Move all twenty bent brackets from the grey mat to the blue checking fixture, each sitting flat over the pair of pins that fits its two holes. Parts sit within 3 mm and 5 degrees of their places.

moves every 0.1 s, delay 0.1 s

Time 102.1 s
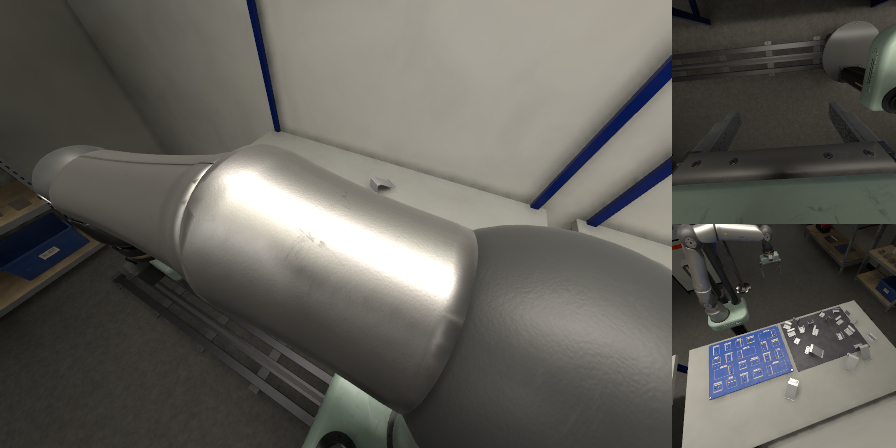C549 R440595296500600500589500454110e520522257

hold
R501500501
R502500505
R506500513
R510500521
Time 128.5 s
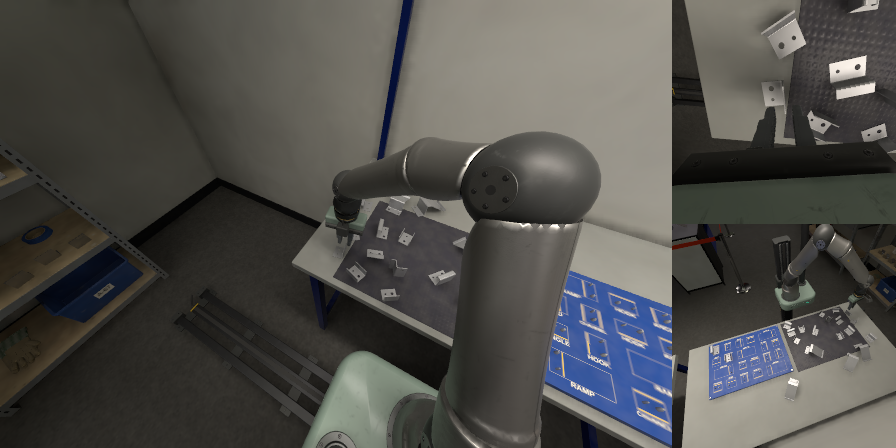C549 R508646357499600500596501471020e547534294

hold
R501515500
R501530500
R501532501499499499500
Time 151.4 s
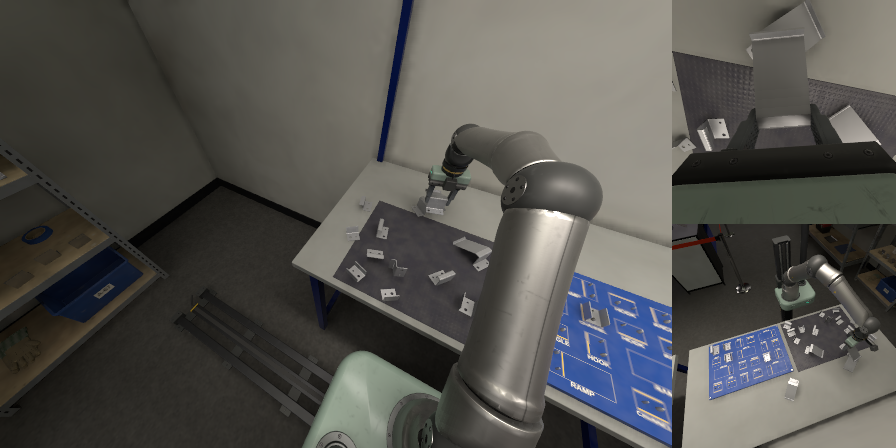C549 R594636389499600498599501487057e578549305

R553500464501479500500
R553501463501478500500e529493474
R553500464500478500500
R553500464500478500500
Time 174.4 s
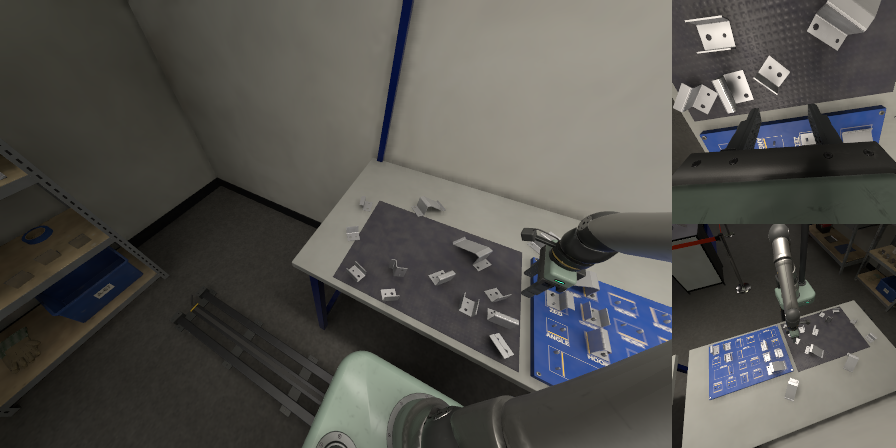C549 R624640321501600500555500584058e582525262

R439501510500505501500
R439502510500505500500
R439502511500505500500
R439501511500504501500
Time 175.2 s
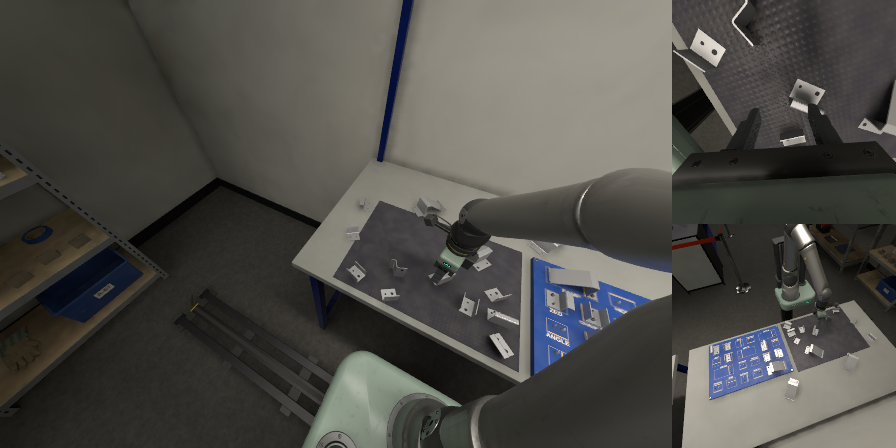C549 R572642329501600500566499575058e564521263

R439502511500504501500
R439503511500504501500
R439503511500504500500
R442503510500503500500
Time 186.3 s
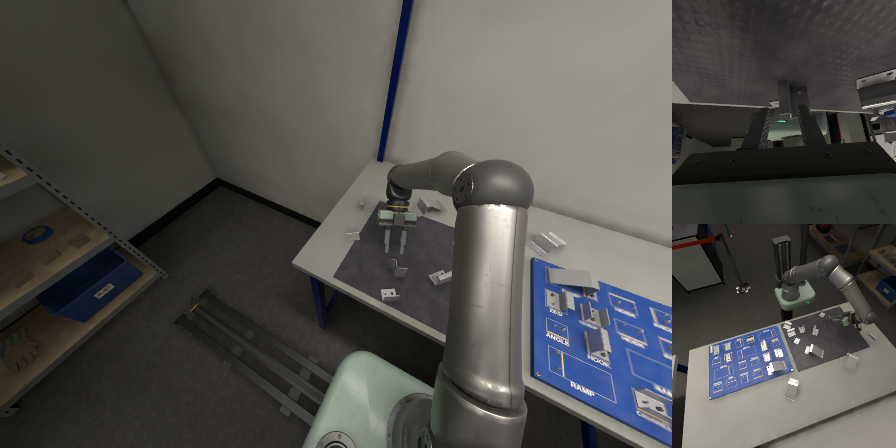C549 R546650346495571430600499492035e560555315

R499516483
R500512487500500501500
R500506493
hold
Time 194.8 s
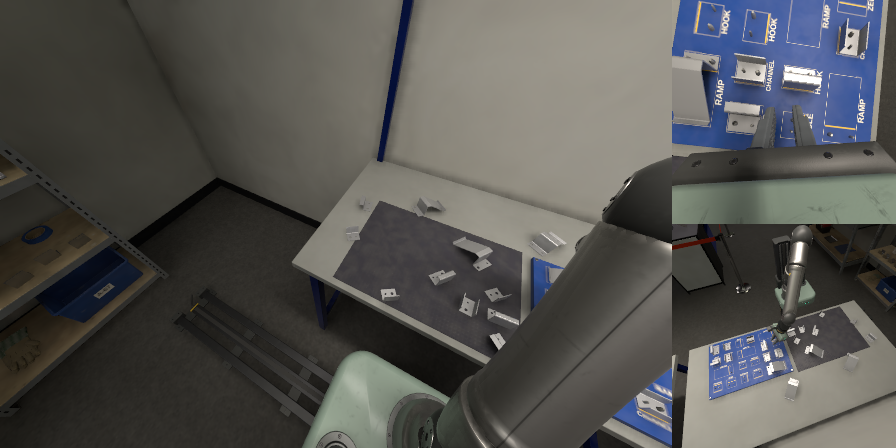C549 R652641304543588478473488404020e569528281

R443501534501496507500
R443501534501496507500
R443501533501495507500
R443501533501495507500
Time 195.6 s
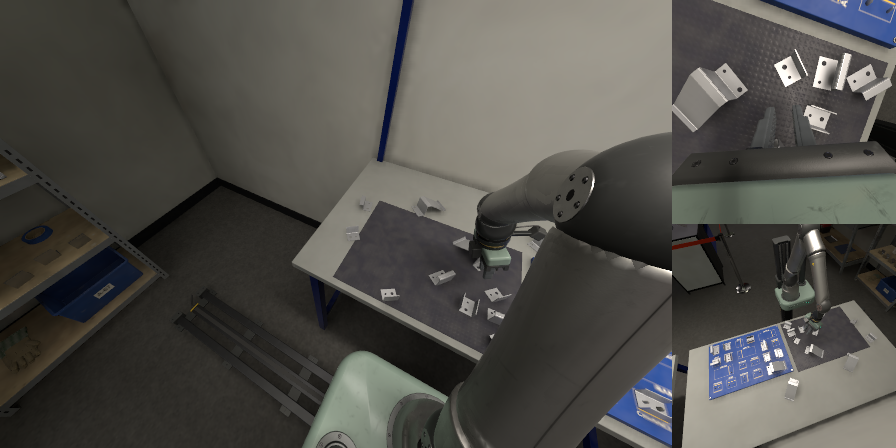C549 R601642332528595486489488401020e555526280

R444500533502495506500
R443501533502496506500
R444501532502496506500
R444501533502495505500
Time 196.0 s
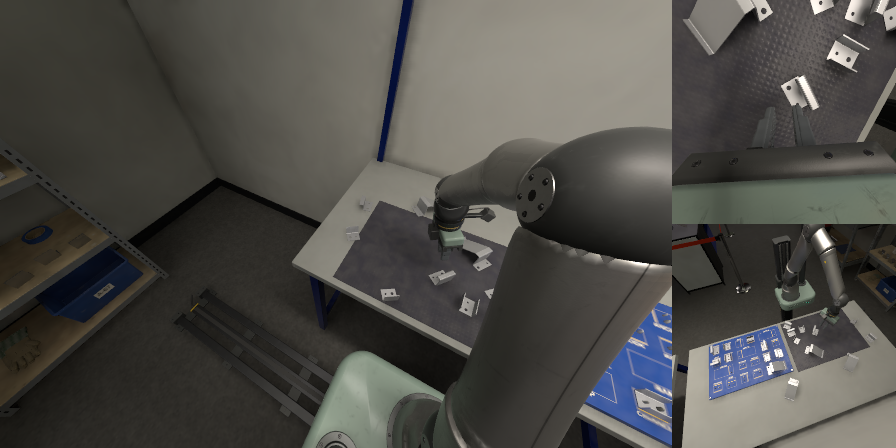C549 R575642347520597489497490401020e549528285

R444501532502496505500
R444501533502496505500
R444501533502496505500
R444501533502496504500
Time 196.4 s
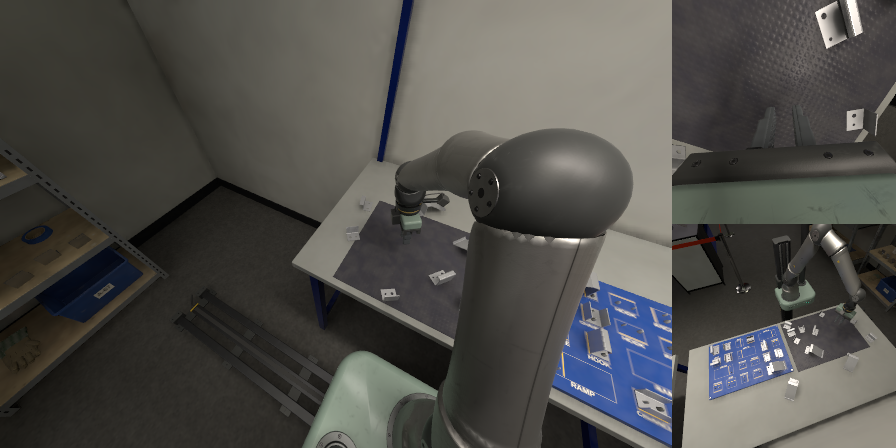C549 R549642361514599493505492400020e543533292

R444502532502497504500
R447503531502497504500
R452504528501497503500
R462506522501498502500
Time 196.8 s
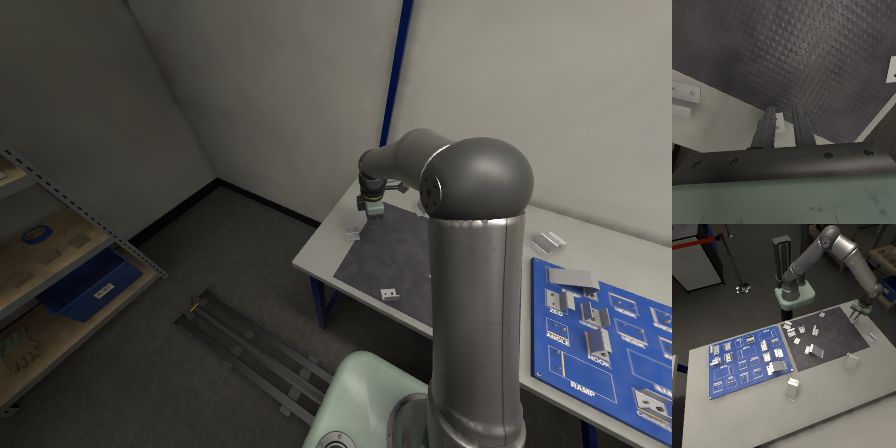C549 R525643375509600496510495401020e535541301

R476510514501499502500e494513513
R488509507e499508508
R496504503
hold
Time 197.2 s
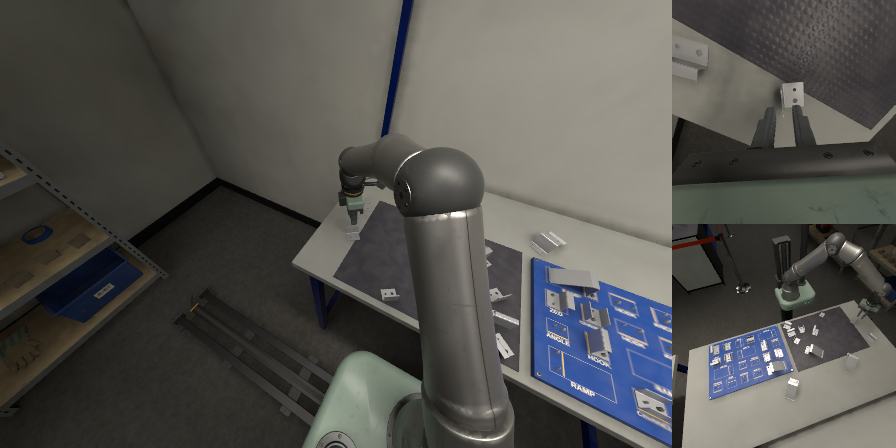C549 R515647380507600496511495401020e532545305

hold
hold
hold
R501515500
R502529499
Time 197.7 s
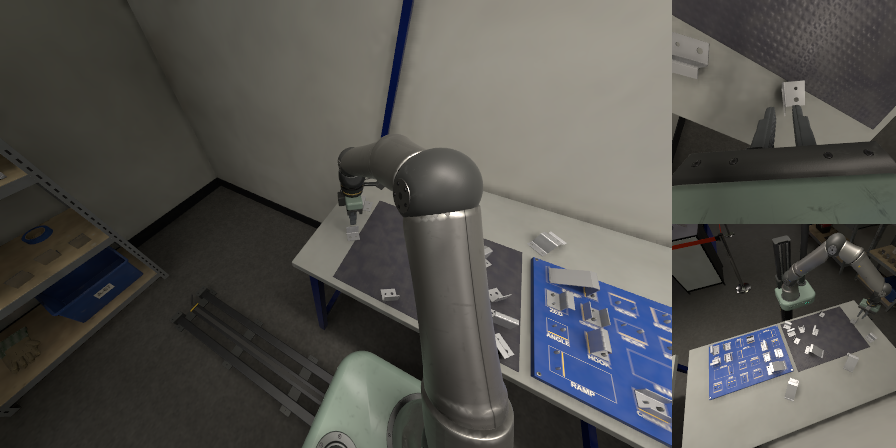C549 R515647380506600497512496401020e532546306

R502530499
R501523499501500500500
R500514499
hold
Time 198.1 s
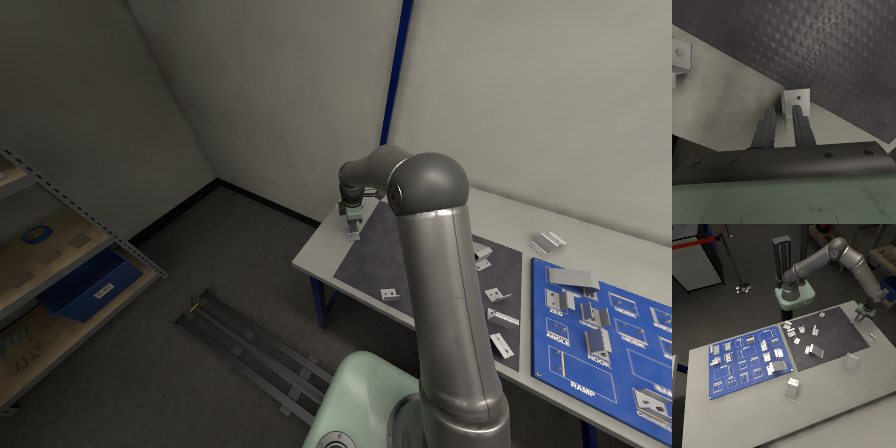C549 R516659379507600497512496401020e531549309

hold
R500499501500500500480
hold
R500500500
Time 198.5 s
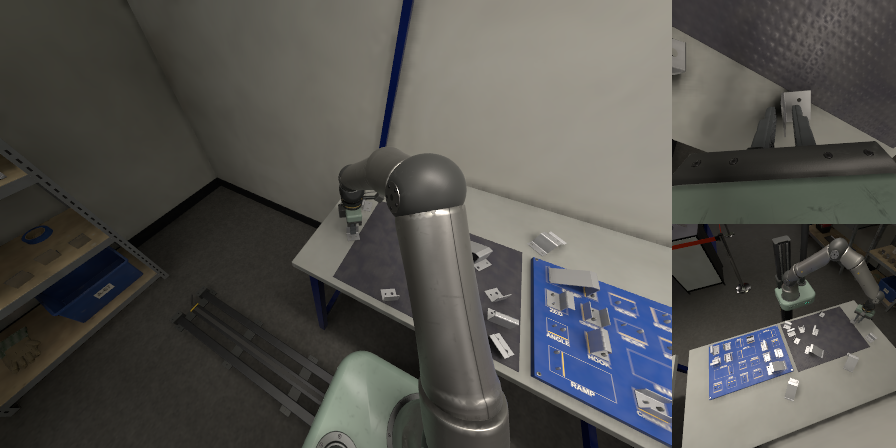C549 R516659380507600497512496401001e531549309

hold
hold
hold
R503487499
R508473496500501500500
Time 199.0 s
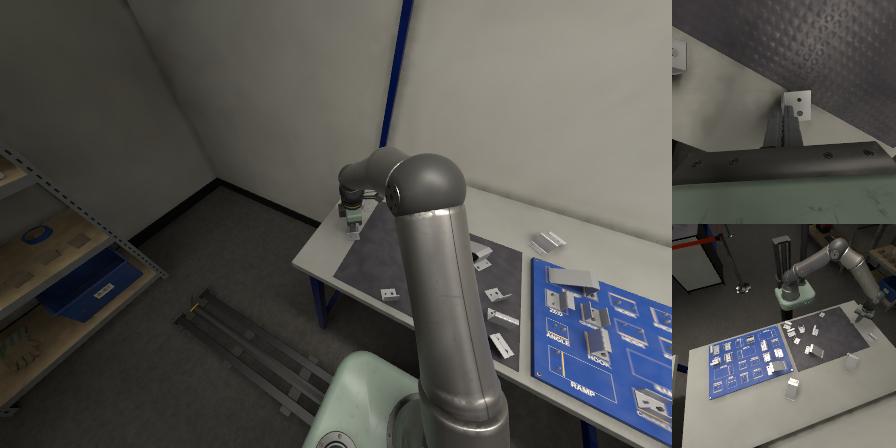C549 R516657379507600497512496401001e532548308

R523467489500502500500
R538468483500503500500
R550473478501504500500
R554481475500504500500
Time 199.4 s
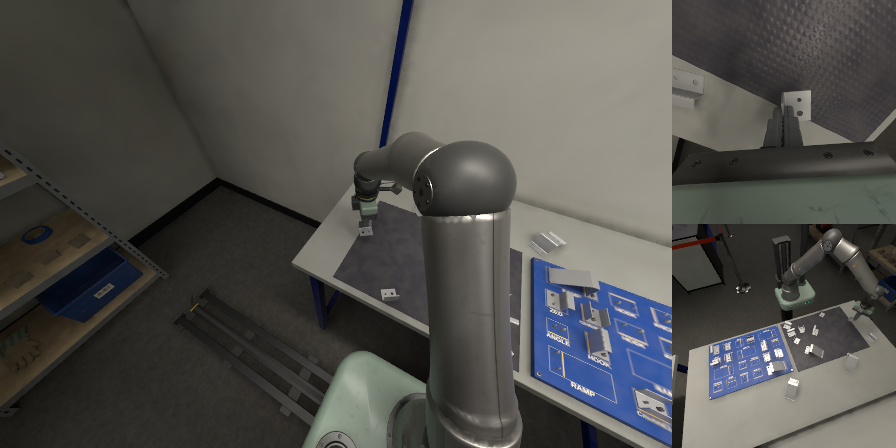C549 R532643373506600498507497400001e540537298

R556488474500504501500
R557493474500504501500
R557495474500505500500
R557497474500505500500
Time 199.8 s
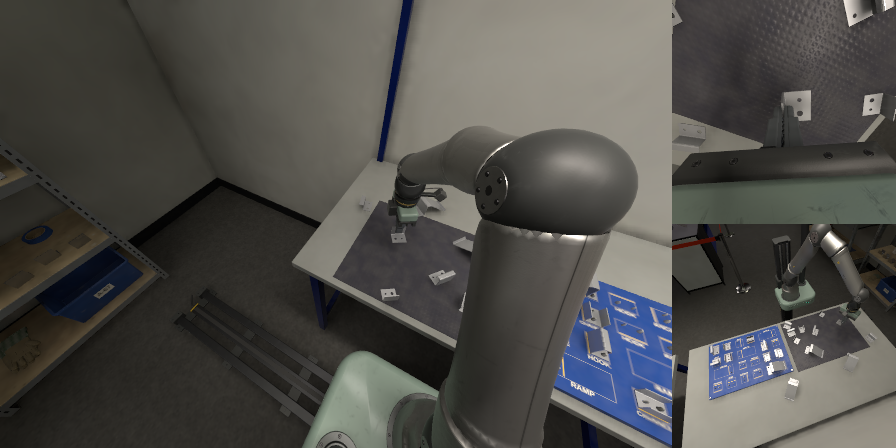C549 R557640361505600498500498400001e550530288

R558498474500505500500
R558499474500505500500
R557500474500505500500
R557500474500506500500
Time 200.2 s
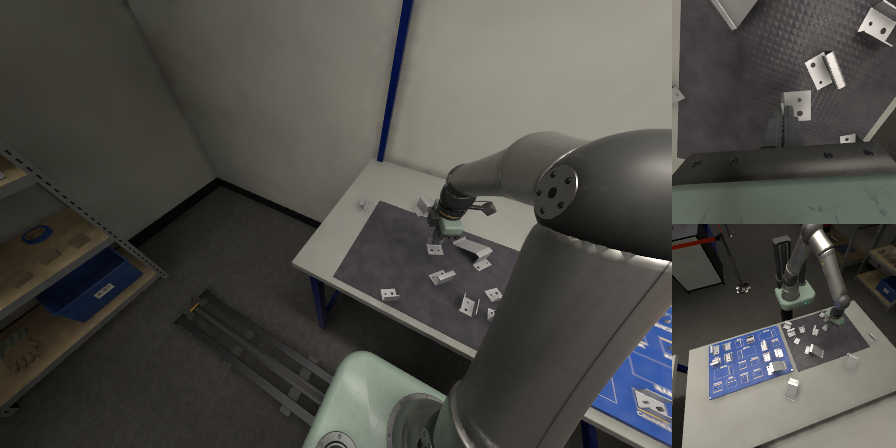C549 R584639350504600498493498400001e558527282

R558500474501506500500
R557500474501505500500
R557500473500506500500
R558500474500506501500
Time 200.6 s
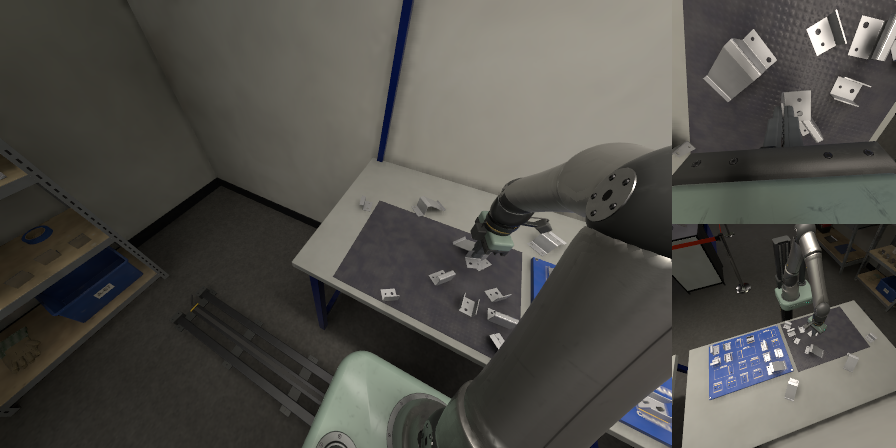C549 R610639339504600499484499401001e566527279

R558500474500506501500
R558500474500506500500
R557500474500505500500
R557500474501505500500e529509497
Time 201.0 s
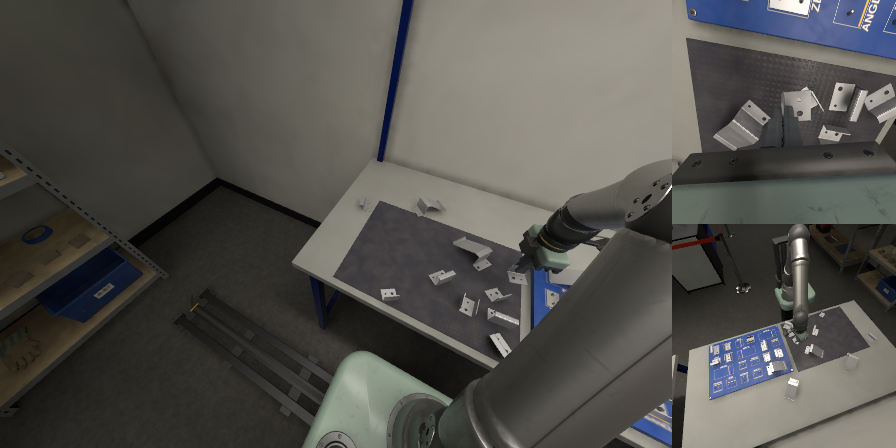C549 R636639327502600499475499403001e578530279

R557500474501506500500e531511497
R558500474500506500500e531514498
R558500474500505500500e532516499
R557500474501505500500
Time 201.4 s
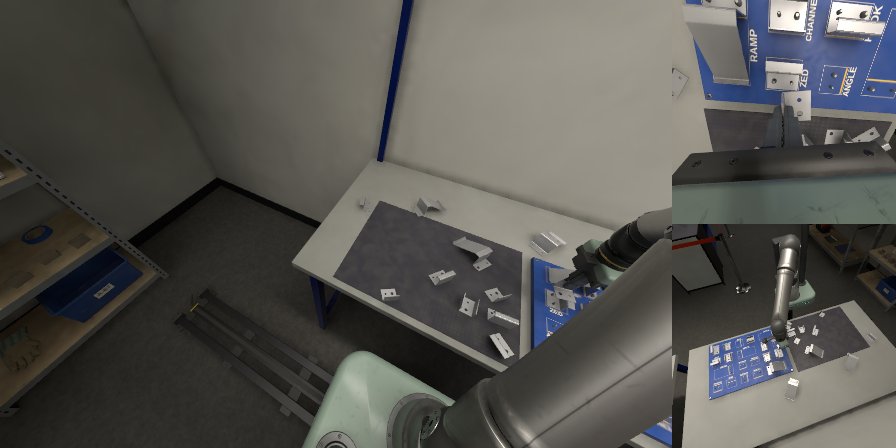C549 R662639316501600499467500406001e592536278

R557501474501505500500
R558502474500505500500
R558502474500505500500
R557503474500504500500
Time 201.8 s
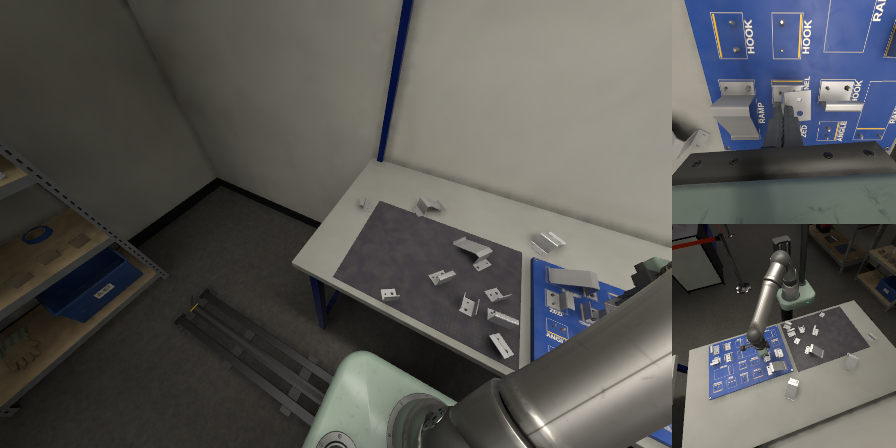C549 R685640306501600499460500408001e604544277

R557505473500504500500
R556508474501504500500
R551511477501503499500
R544514481500502499500
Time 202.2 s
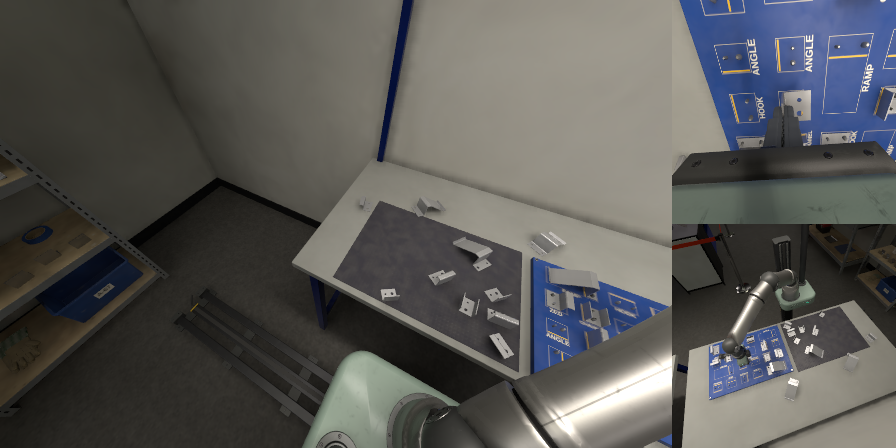C549 R713643294500600500455500411001e626567272

R529517488500502499500
R514518494
R505510498
hold
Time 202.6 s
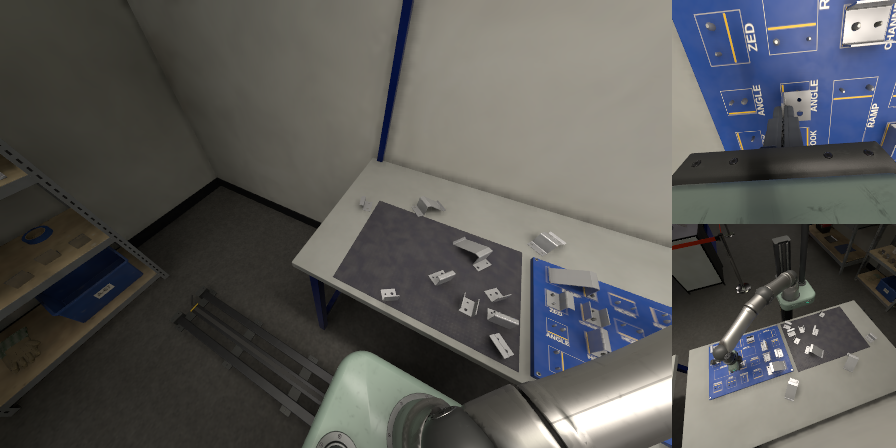C549 R721650290500600500453500412001e633579270

hold
hold
R500505501
R499510501
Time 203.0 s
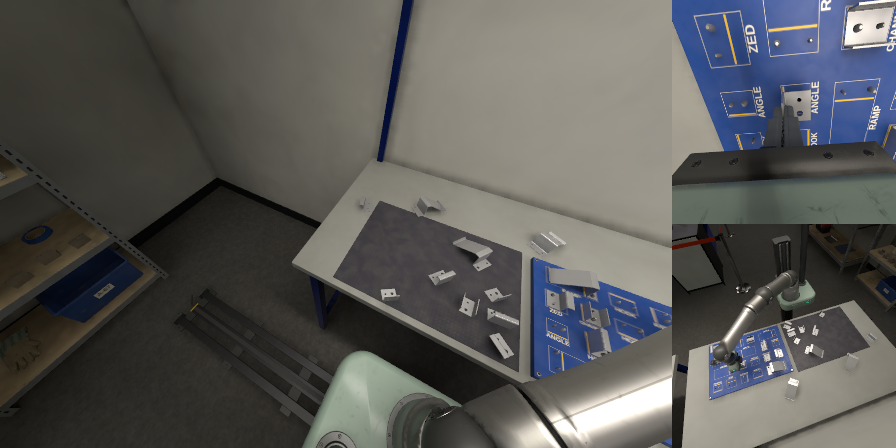C549 R721650290501600500453500412001e633579270

R499511500500500501500
R500509500
R501508500
R500506500
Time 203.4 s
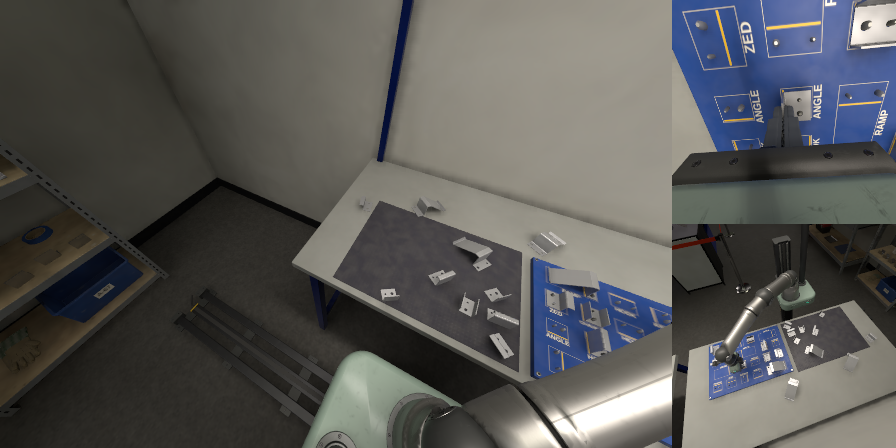C549 R721655290500600500453500412001e634582270

R500503500
hold
R500500500
hold
R500500500500500500512
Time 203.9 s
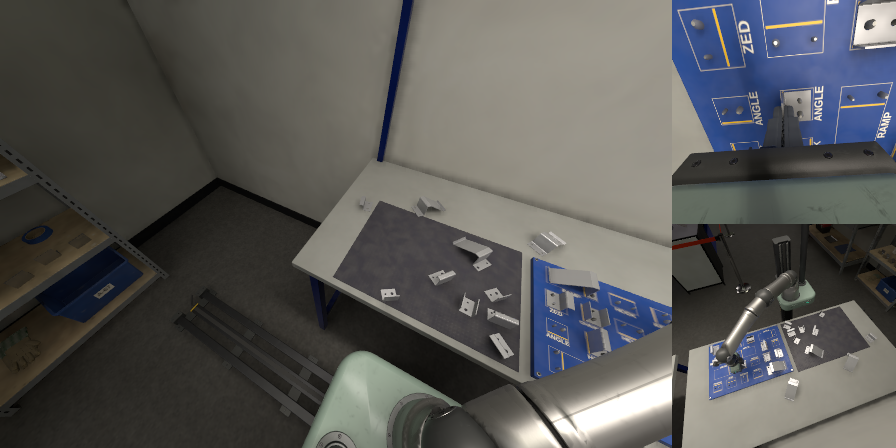C549 R721656290500600500453500412001e634582270

hold
hold
hold
R500498500
R500487500
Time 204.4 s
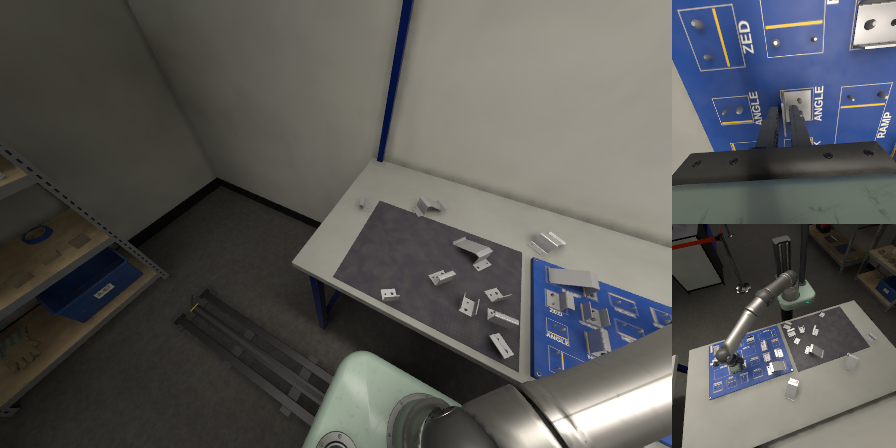C549 R721655290500600500453500412013e634582270

R497475503
R485469514500498500500
R471471527500496500500
R460479537499494500500
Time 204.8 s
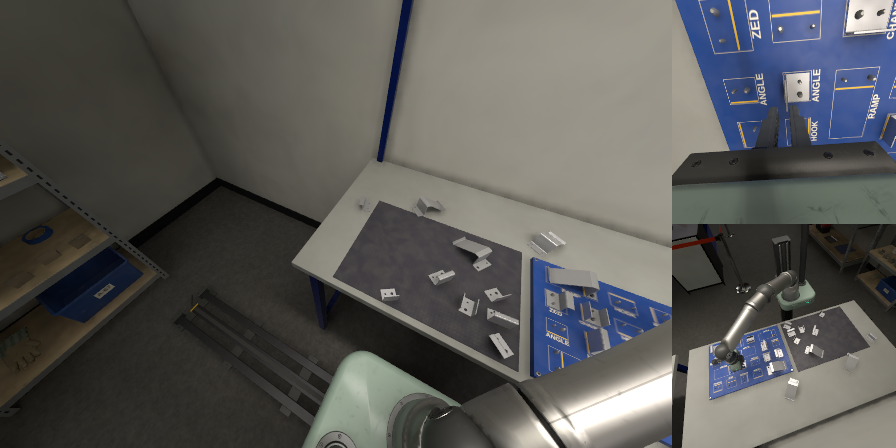C549 R714643296500600500456500410013e628570273

R456489541499494500540
R454495542500493500540
R454498542500493501540
R454499543500493501523
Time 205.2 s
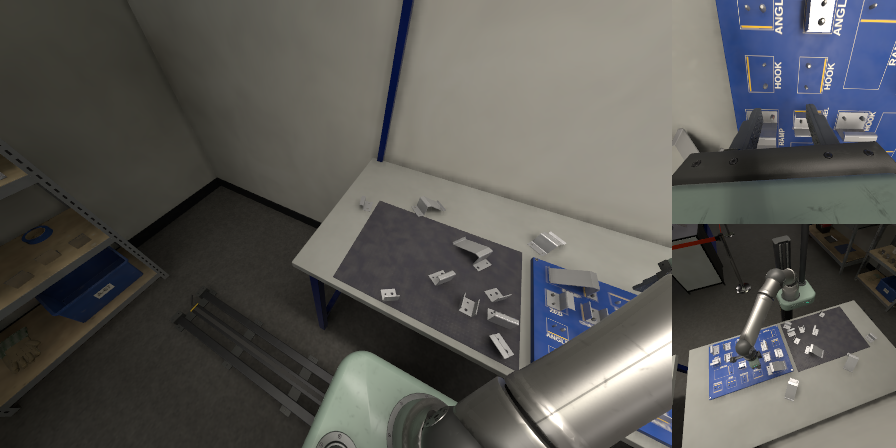C549 R694640315500600500465500406067e614556282

R454501543499492501500
R454501542499491500500
R455501542500491500500
R454500542500491501500
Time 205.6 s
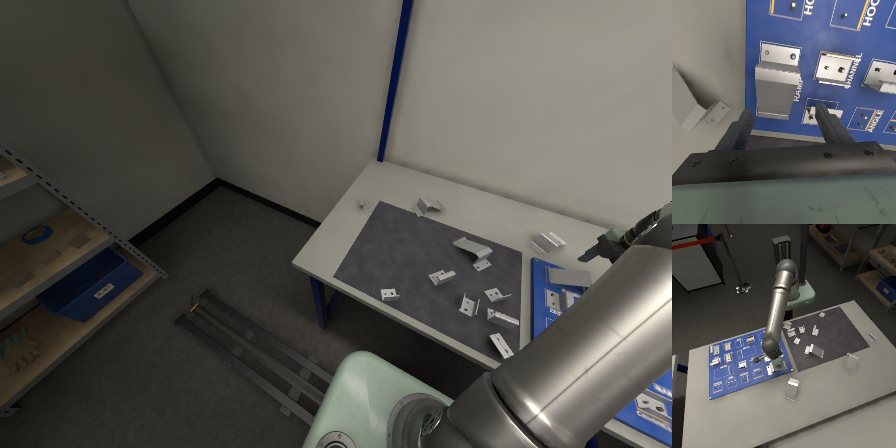C549 R673641333500600499478499402076e601549288

R454501543500491501500
R454502543500491501500
R455501542500491500500
R455501542500491500500
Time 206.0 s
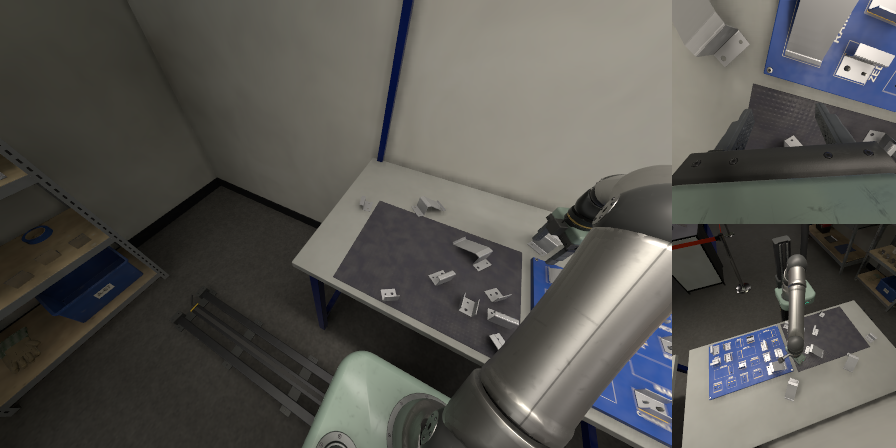C549 R652641352500600499492499400076e591547295

R454501543499491501500
R454501543499491501500
R454502543500491500500
R454502542500491500500
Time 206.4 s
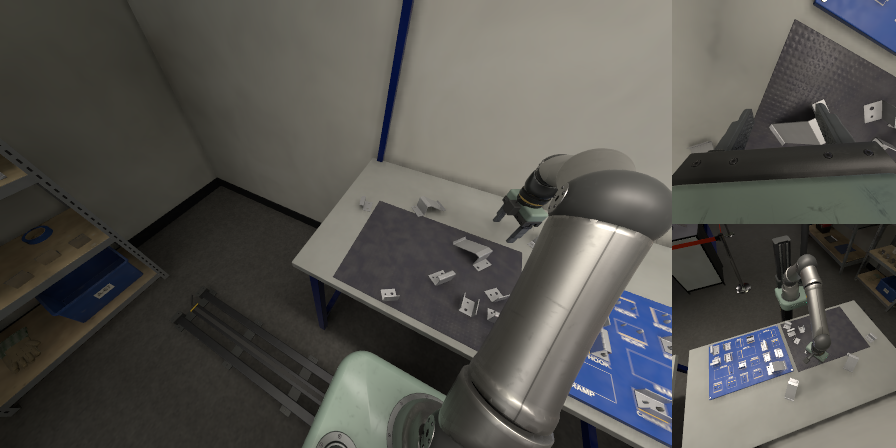C549 R631642371500600498506498400076e583550303

R455501542500491501500
R454502542500492501500
R454502543500493500500
R454502543500493500500
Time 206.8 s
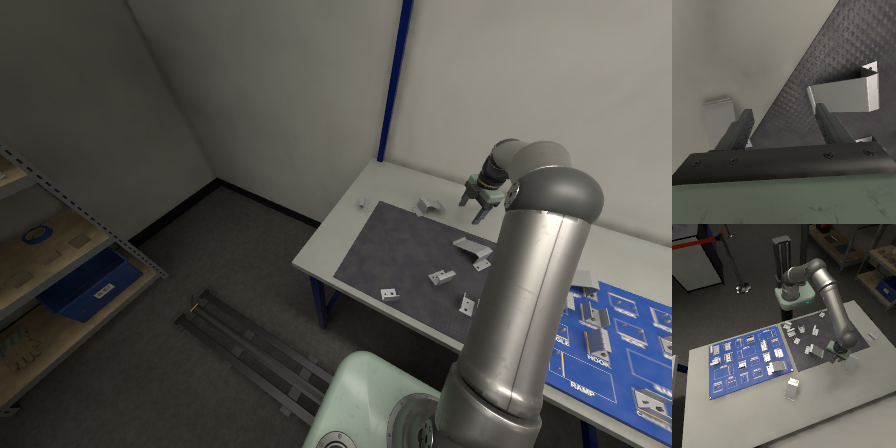C549 R610642390499600497519497402076e575556313

R456503542501493500500
R459504538501495500500
R464505533500496501500
R475508523500497501500
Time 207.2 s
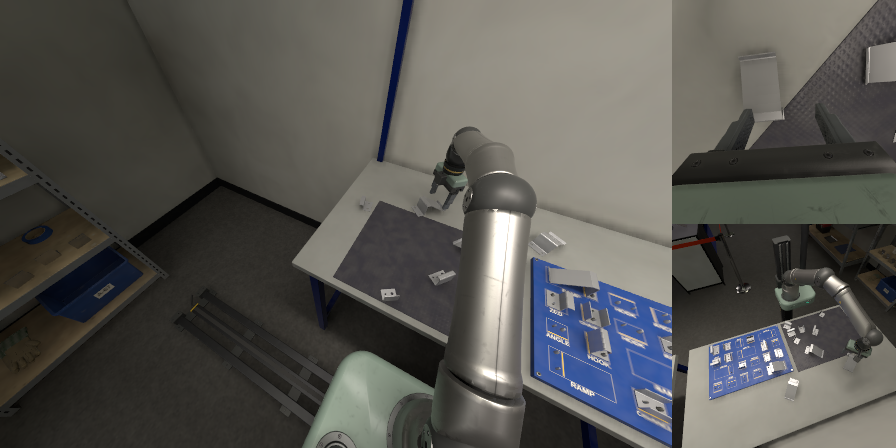C549 R591644406499600497527497404076e568568322

R486509514
R494506506
hold
hold
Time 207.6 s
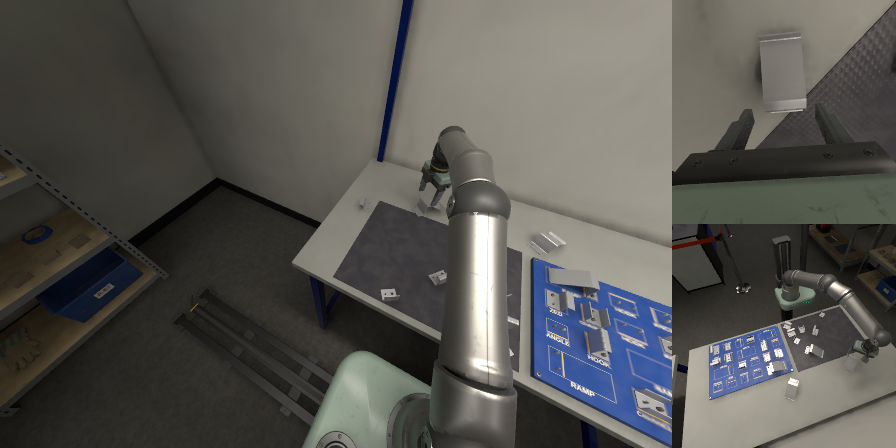C549 R587647410499600497528498404076e567573325

hold
R500512500
R500523499
R500525498
R500519498500499500500
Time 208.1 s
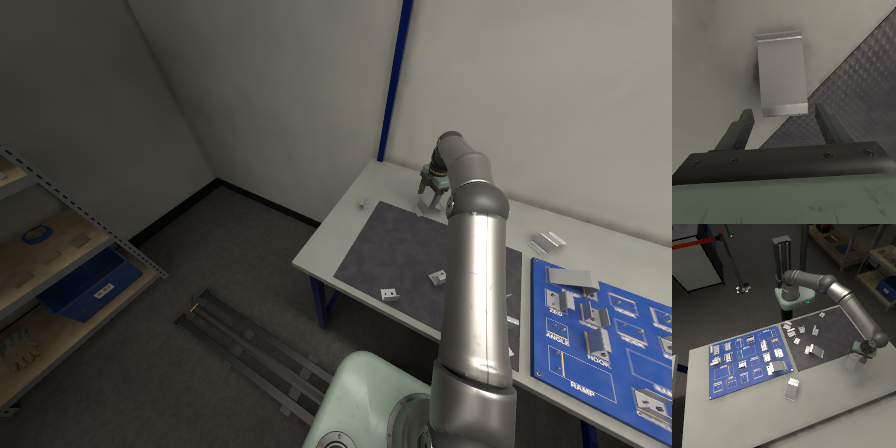C549 R587653410499600497528498404076e567575326

R500510499
R500503500
hold
R500500500500500500470
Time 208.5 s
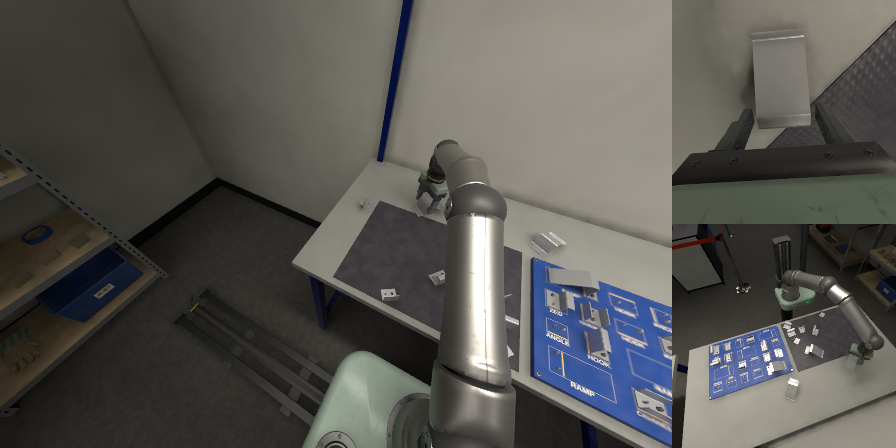C549 R587657409499600497529498404076e567575326

hold
hold
hold
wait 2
R501488498500501500500
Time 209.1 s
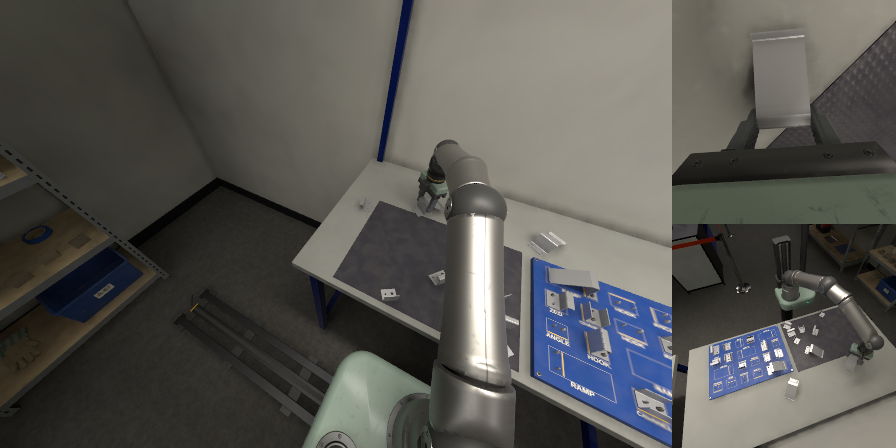C549 R587657409499600497529498404057e567575326

R503475493500502499500
R509467479500504499500
R514467464500506500500
R519473453500507500500
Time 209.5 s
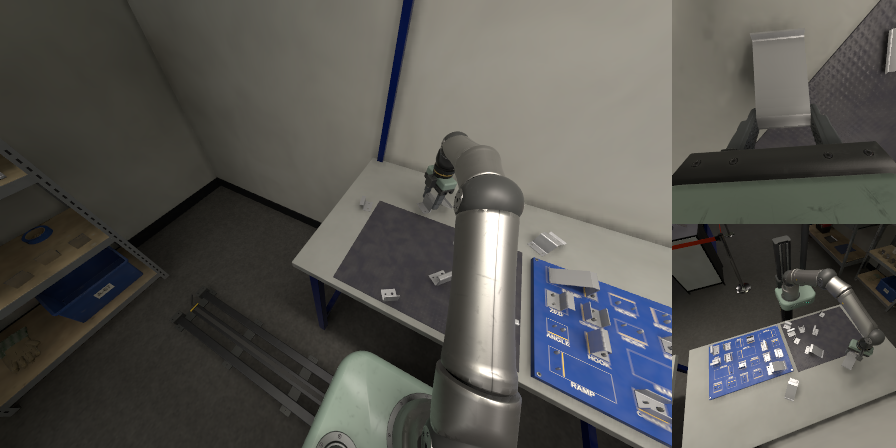C549 R591644400499600498523498403057e567561318

R522481447500508500500
R523487445500508500500
R523491444499509500500
R523494444499510500500
